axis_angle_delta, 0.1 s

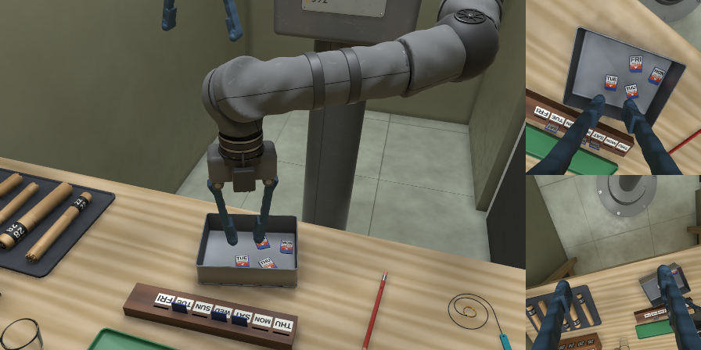R 354 -218 328, 0 0 -100, 10 100 0, 124. L 599 -53 87, 6 3 -100, -40 92 0, 26. Camera 1090 134 613, -75 -24 -61, -30 95 0

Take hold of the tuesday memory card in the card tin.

right position: 0.0 0.0 0.0; rotation: 1.00 -0.01 0.09 0.1
left position: 0.6 -0.5 -0.5; rotation: -0.36 -0.93 -0.06 0.7
